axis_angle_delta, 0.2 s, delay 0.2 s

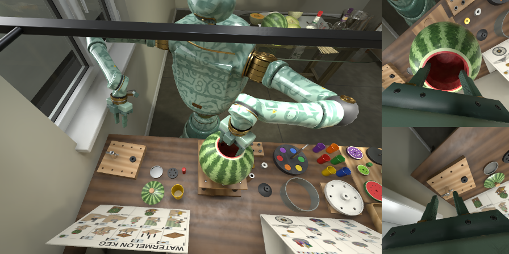R 466 -253 203, 37 1 -93, -1 100 0, 36. L 394 262 318, 1 0 -100, 35 94 0, 70. Base. Camera 726 272 877, -50 -27 -83, -49 87 1

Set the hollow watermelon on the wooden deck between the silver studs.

right position: -0.1 0.0 0.1
left position: -0.2 0.0 0.0; rotation: 0.96 -0.28 0.01 0.3; gripper: 8.3
base: 0.0 0.0 0.0
